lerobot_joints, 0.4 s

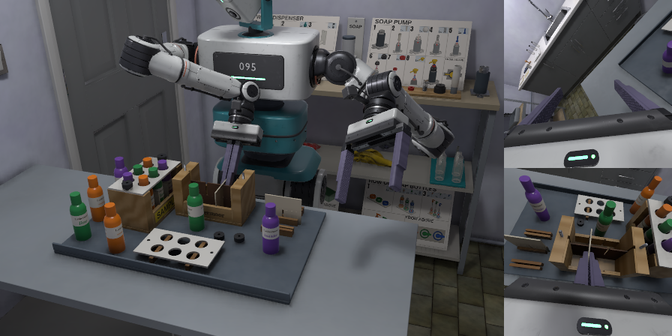R joints 107 -2 -109 132 -119 94 138, 349 1 919, 64 -2 -77, -2 -100 0, 2. L joints 18 57 8 129 -132 83 -12, 526 374 1054, 82 0 -57, -37 -76 -53, 128. Torso joints 341. Base. Camera 1412 439 1541, -85 -29 -45, -31 95 -2
{"right_j1.pos": 106.5, "right_j2.pos": -2.3, "right_j3.pos": -109.2, "right_j4.pos": 132.1, "right_j5.pos": -118.6, "right_j6.pos": 93.8, "right_j7.pos": 138.4, "right_grip.pos": 1, "left_j1.pos": 18.0, "left_j2.pos": 56.7, "left_j3.pos": 7.5, "left_j4.pos": 129.1, "left_j5.pos": -131.7, "left_j6.pos": 83.2, "left_j7.pos": -11.8, "left_grip.pos": 100, "t1.pos": 340.9, "forward.pos": 0.0, "left.pos": 0.0, "turn_left.pos": 0.0}

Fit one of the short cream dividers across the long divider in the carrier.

{"right_j1.pos": 106.6, "right_j2.pos": -2.3, "right_j3.pos": -109.1, "right_j4.pos": 132.1, "right_j5.pos": -118.5, "right_j6.pos": 93.8, "right_j7.pos": 138.3, "right_grip.pos": 10, "left_j1.pos": 18.0, "left_j2.pos": 56.7, "left_j3.pos": 7.6, "left_j4.pos": 129.1, "left_j5.pos": -131.8, "left_j6.pos": 83.2, "left_j7.pos": -11.8, "left_grip.pos": 100, "t1.pos": 341.0, "forward.pos": -0.1, "left.pos": 0.0, "turn_left.pos": 0.0}
